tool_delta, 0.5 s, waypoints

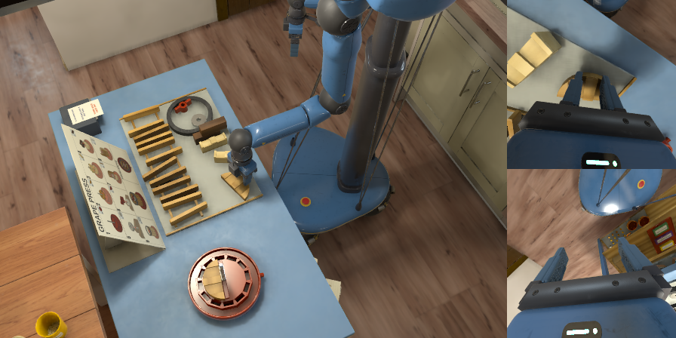R 131 1466 1423, 0 100 0, -7 0 -100, 94. L -63 1537 876, 0 100 0, 67 0 -75, 34. Base. Camera 2355, -2 86 51, 100 2 0

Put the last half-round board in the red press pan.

R500500500 L500500500500500500466 B500500500
